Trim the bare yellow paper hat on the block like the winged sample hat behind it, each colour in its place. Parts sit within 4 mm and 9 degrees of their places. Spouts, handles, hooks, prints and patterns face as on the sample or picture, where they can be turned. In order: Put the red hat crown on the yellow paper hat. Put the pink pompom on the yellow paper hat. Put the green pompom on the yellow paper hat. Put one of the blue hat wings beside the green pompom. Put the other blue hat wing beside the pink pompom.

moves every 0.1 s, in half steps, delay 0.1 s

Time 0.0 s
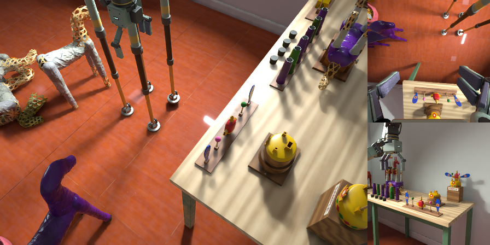C557 R456634414500600500551500586120e531598459

hold
B500499500
B501495499
B502489498
B503483497
B504478496
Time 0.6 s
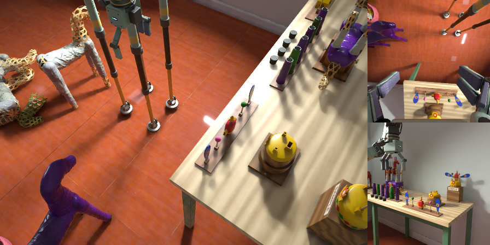C557 R455634413500600500551500586120e530598457

B505473495
B506469495
B507466494
B507463493
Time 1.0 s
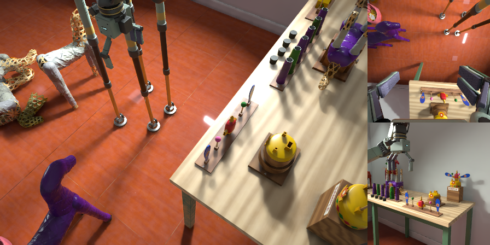C557 R450634402500600500552500585120e525598445

B507460493
B508457493
B508457492
B508456492
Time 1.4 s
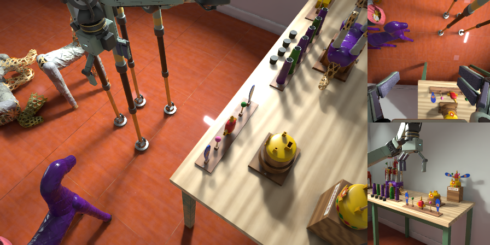C557 R441635385500600500554500584120e517598427

B508457492
B508459493
B508460493
B507462493
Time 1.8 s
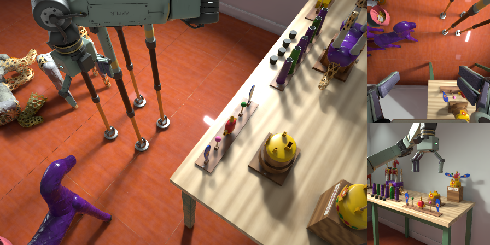C557 R432635369500600500556500583120e507598408

B506466493
B506469494
B506473495
B505477496
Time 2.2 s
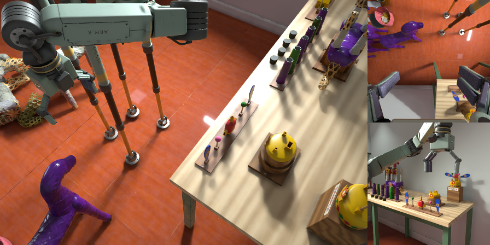C557 R422634353500600500557500582120e500598392

B503483497
B502489498
B501495499
hold
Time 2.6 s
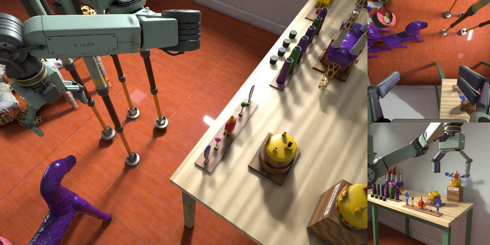C557 R417635346500600500558500581120e495598384

hold
hold
hold
R502500501500500500460
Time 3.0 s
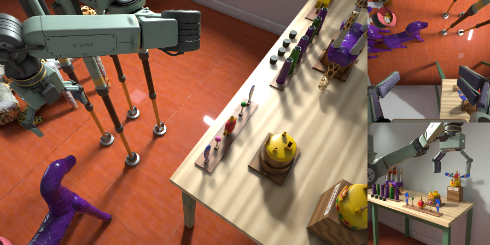C557 R417634346500600500558500581120e495598383

R509504504500498500460
R521508506500494500460
R538516513500488500460
R557524518500484500460
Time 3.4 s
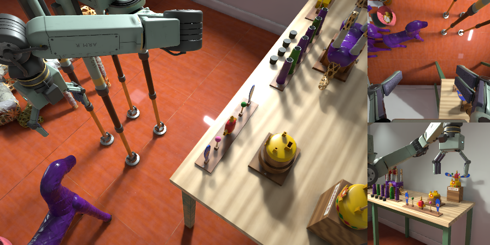C557 R419635346500600500557500582108e497599385

R576530526500480500460
R590534529500476500467
R591536530502474501500
R593538530502474501500
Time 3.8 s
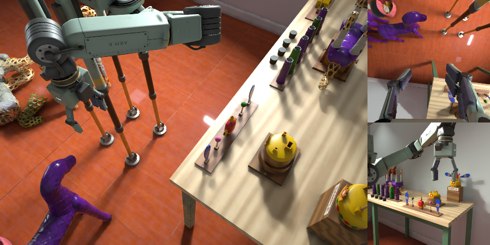C557 R434641351500600499544501590072e511603395

R591538530501476498500
R591536530501476498500
R591536530501474498500
R595538531503474499500
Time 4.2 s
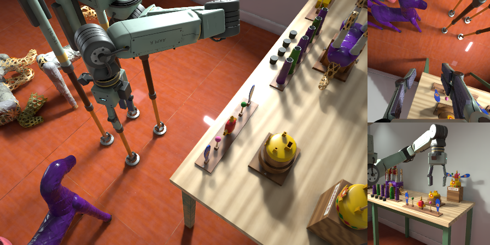C557 R454649358500600499527501596058e524609411

R593538530501474498500
R595538531500474500500e528502604
R593536530500474500500e519494604
R593536530501474498500
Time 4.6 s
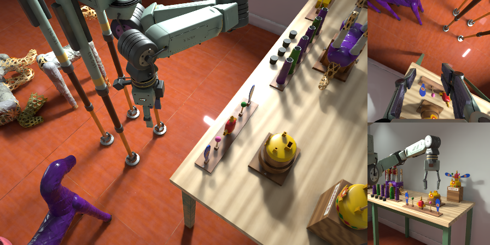C557 R474658364500600500508500600058e533614431

R593538530501474498500
R591536530500476500500
R593536530500476500500
R595538531501474498500
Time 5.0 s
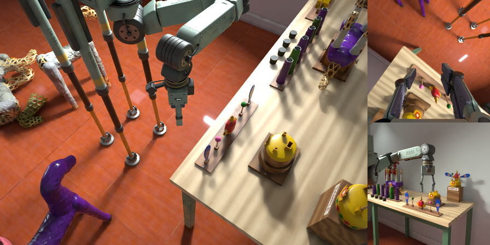C557 R494666371499600500489500599058e536618450

R593538530501474498500
R593538530501474498500
R591536530501474498500
R591536530501474498500
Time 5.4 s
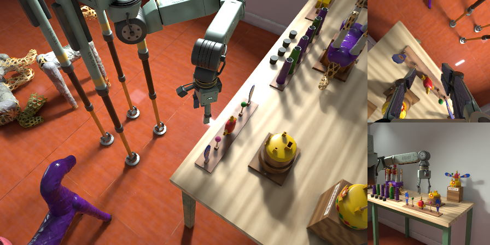C557 R514674377500600500470500595058e536625464

R580532525500478500500
R567526522500482500500
R547518517501488498500
R529512509499492497500
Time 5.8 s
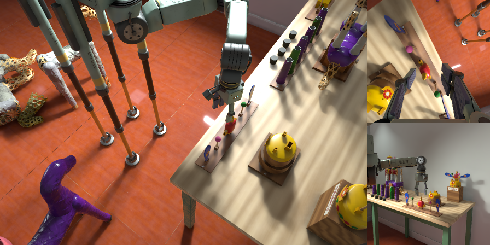C557 R531681383499600500455499589058e535629473

R514506503
hold
hold
hold
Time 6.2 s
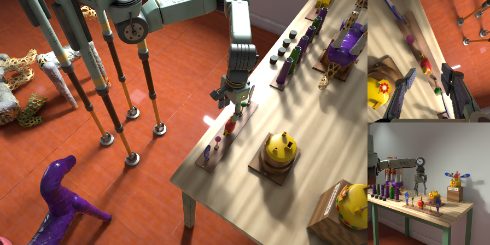C557 R535682384500600500452500588058e534630475

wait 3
R500502500500496500500
R502504501500492500500
R504510500502486501500
R505514498500480500500
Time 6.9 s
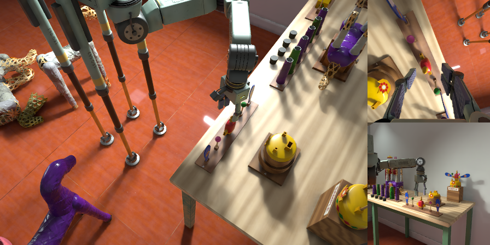C557 R535683384500600500449500586058e534630474

R506518496500474500500
R507520498500470500500
R509522499500468500500
R510524497500468500500
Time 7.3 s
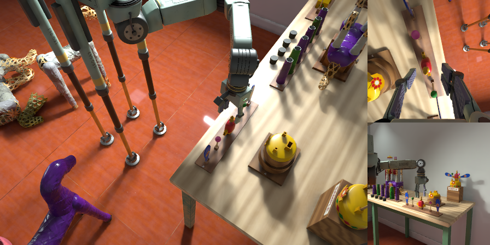C557 R537686384500600500435500576058e534631474

R507536498500470500500
R505550498500476500500
R504558500500486500500
R501558498
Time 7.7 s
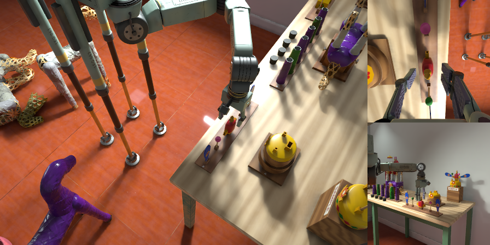C557 R538694383500600501420499560058e535634474

R500544500
R500530500501500498470
R499514502
R500506500
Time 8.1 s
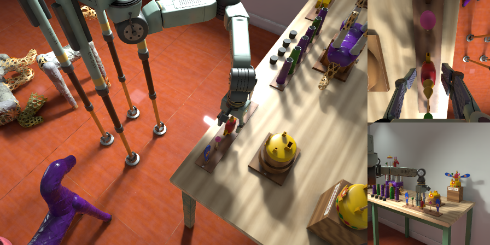C557 R538703383500600500419499558058e535638473

R500502500
hold
hold
hold
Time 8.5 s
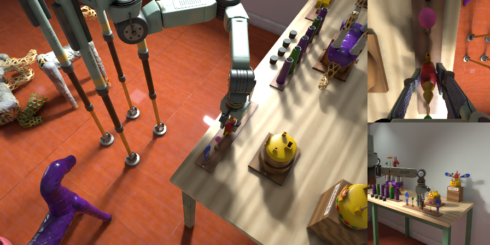C557 R538705383500600501419500558031e535638473

hold
R499498502499500502497
R499498502499500502497
hold
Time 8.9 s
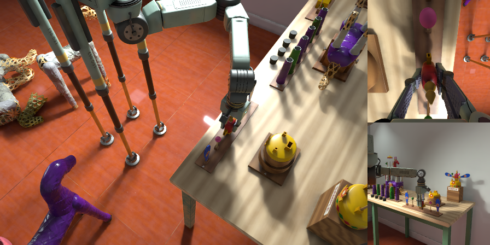C557 R539705383500600500419500558031e535639473

hold
R498490499
R498478499
R500454500
R503428497
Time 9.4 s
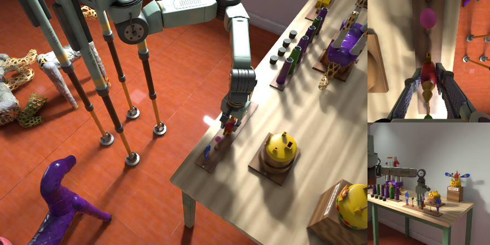C557 R539704383499600501419499558031e535638473

R515416489e502464484
R534422475e505466472
R548426465e507466455
R557428460e507468449
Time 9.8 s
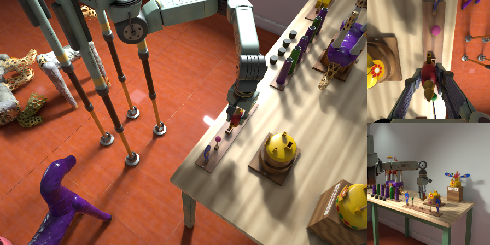C557 R543686380500600500419499558030e535631471

R561440455501500498500
R567448449
R573462447
R574476448
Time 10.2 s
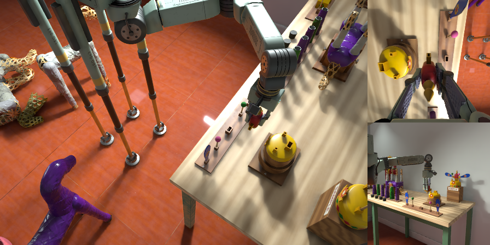C557 R557674370500600501419499558030e537625459

R569490452
R557498460501500498500
R541502473
R526502482
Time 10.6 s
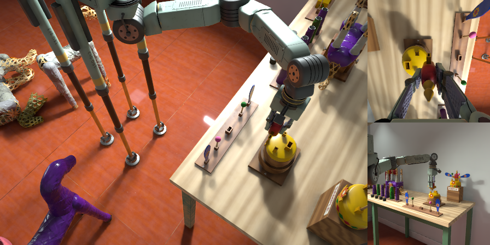C557 R570671360499600501419499558030e537623444

hold
hold
hold
hold
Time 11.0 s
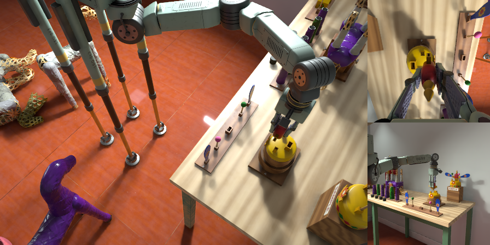C557 R572671359500600501419499558030e537623440

hold
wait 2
R509500495
R518500488
R530500479498500499500
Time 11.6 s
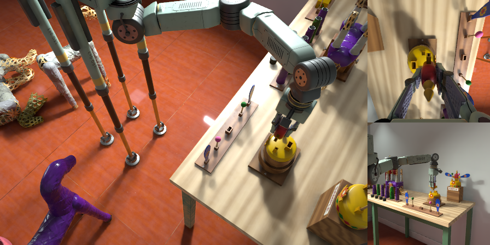C557 R573671358500600501419499558030e537623440

R536500473
R538506474498500499500
R530514478498500499500
R518518488
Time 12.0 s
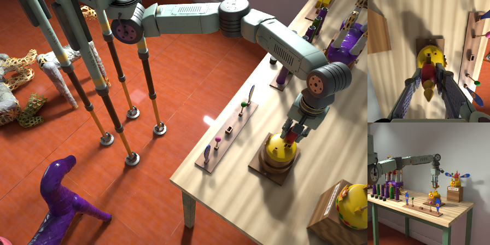C557 R580672354500600500419500558030e535624431

R507520494
R501522498
R500522500
R502520501
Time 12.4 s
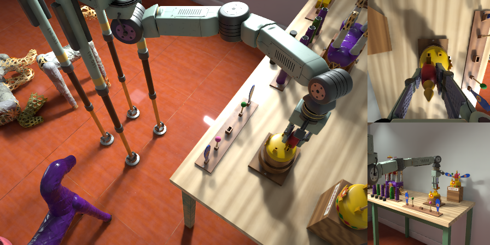C557 R582676352500600500418500558031e535626429

R502514501
hold
R501504498
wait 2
R501502498500500500522
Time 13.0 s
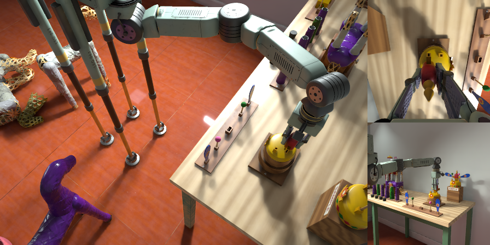C557 R582679352500600500418500558030e536627429

hold
hold
hold
R499500502
